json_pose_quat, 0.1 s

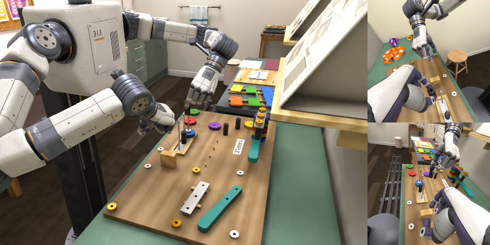R 349 -133 176, -36 21 -91, 50 86 0, 14, tips 17 26 106, 17 68 107, 6 44 74, -10 40 66, -22 39 60. L 403 27 205, -42 -4 -91, -9 100 0, 6, tips 15 -31 124, 16 -60 125, 7 -45 63, -10 -42 56, -22 -42 51. Base. Camera 687 -747 567, -32 83 -46, 93 36 -1
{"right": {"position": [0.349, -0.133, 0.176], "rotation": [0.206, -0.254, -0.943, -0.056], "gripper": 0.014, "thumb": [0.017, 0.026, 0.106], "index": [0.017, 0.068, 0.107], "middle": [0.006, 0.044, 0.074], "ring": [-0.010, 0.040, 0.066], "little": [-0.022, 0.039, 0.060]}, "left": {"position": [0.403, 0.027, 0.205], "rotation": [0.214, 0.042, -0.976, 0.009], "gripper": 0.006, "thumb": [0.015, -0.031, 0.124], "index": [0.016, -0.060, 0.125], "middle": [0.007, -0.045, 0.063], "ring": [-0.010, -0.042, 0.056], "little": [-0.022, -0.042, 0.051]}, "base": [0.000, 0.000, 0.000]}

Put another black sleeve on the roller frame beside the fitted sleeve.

{"right": {"position": [0.350, -0.133, 0.176], "little": [-0.022, 0.039, 0.059]}, "left": {"position": [0.381, 0.015, 0.205], "rotation": [0.218, 0.007, -0.976, 0.003], "gripper": 0.000, "thumb": [0.016, -0.042, 0.121], "index": [0.017, -0.049, 0.122], "ring": [-0.010, -0.042, 0.057], "little": [-0.022, -0.042, 0.050]}}
